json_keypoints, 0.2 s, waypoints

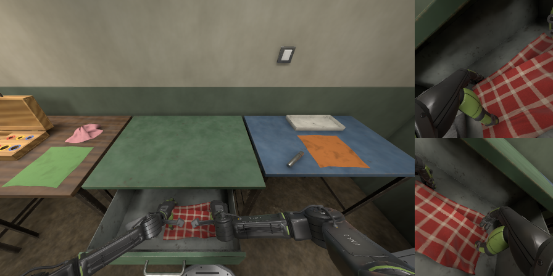R 369 -28 676, 2 8 -100, 100 0 2, 35, tips 15 20 124, 23 70 125, 6 70 125, -9 40 66, -21 39 59. L 383 174 640, 2 -9 -100, -100 0 -2, 96, tips 17 9 123, 21 -105 125, 4 -106 125, -12 -107 122, -28 -102 103. Base. Head 0 41. Camera 106 1 1412, 75 0 -66, 0 -100 0
{"right": {"points": [367.4, -38.2, 795.5, 341.7, -28.1, 675.5, 396.9, -28.3, 676.4], "thumb": [15.1, 19.7, 124.3], "index": [23.5, 69.5, 125.1], "middle": [6.0, 70.3, 124.8], "ring": [-9.5, 40.1, 65.7], "little": [-20.9, 39.5, 59.1]}, "left": {"points": [380.7, 184.7, 759.9, 324.8, 174.2, 639.4, 440.8, 173.7, 641.5], "thumb": [16.5, 8.8, 123.0], "index": [21.0, -104.6, 124.6], "middle": [4.1, -106.4, 125.1], "ring": [-12.5, -106.7, 121.6], "little": [-27.8, -102.2, 103.4]}, "base": [0.0, 0.0, 0.000], "head": [0.000, 0.715]}

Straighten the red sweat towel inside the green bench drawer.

{"right": {"points": [367.4, -38.4, 795.3, 344.2, -28.3, 675.3, 394.5, -28.5, 676.1], "thumb": [15.6, 25.5, 123.2], "index": [23.5, 68.1, 124.5], "middle": [6.0, 67.9, 124.3], "ring": [-10.0, 40.1, 65.1], "little": [-21.5, 39.2, 58.9]}, "left": {"points": [377.2, 191.3, 757.9, 321.9, 181.2, 637.1, 437.9, 180.5, 639.8], "thumb": [14.6, 7.3, 123.2], "index": [20.9, -105.7, 124.5], "middle": [4.1, -107.1, 125.3], "ring": [-12.6, -107.3, 121.1], "little": [-28.1, -104.0, 102.4]}, "base": [-0.1, 0.0, 0.000]}
